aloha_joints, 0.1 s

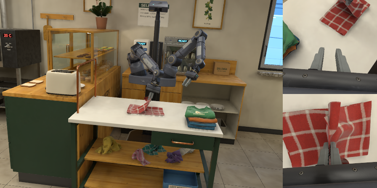R joints -19 77 16 60 -58 65 53, 586 24 876, 16 -23 -96, 5 -97 24, 3. L joints 50 25 24 109 21 34 -101, 467 299 1000, 40 -50 -77, -78 -63 0, 25. Torso joints 590. Base. Camera 2503 169 1452, -96 -11 -27, -13 99 6
[0.872, 0.440, 0.427, 1.898, 0.374, 0.602, -1.762, 0.23, -0.323, 1.342, 0.279, 1.050, -1.010, 1.130, 0.932, 0.03, 0.590, 0.000, 0.000, 0.000]

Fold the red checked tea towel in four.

[0.873, 0.443, 0.428, 1.899, 0.374, 0.598, -1.765, 0.23, -0.321, 1.340, 0.292, 1.050, -1.020, 1.140, 0.935, 0.00, 0.591, 0.000, 0.000, 0.000]
